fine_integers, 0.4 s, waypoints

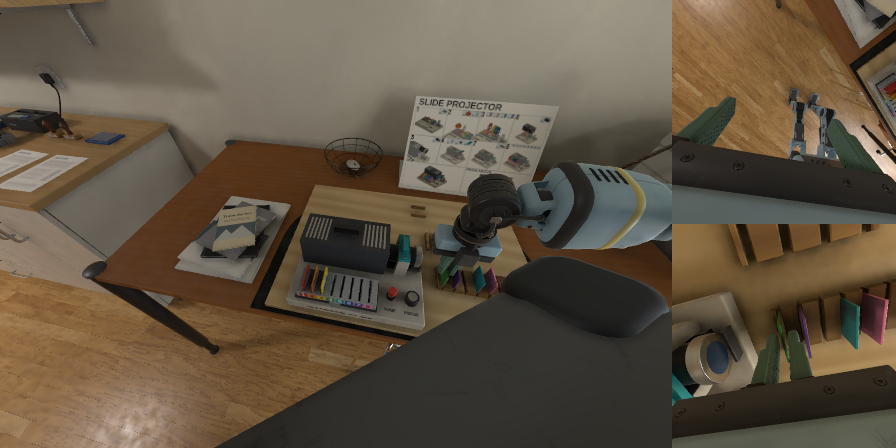R 328 -384 65, 0 0 -100, -59 -81 1, 12. L 397 304 401, 0 0 -100, 0 -100 0, 110. Base. Head -24 47. Camera 180 -33 521, 62 -28 -73, -41 -91 0
32802,-38378,6549,29827,-9699,-8,1207,39709,30354,40089,31405,28,27,11000,0,0,0,-4231,8244

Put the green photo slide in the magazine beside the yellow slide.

32817,-38336,6489,29874,-9571,10,907,39712,30359,40078,31406,26,24,11000,-1,8,0,-4231,8244
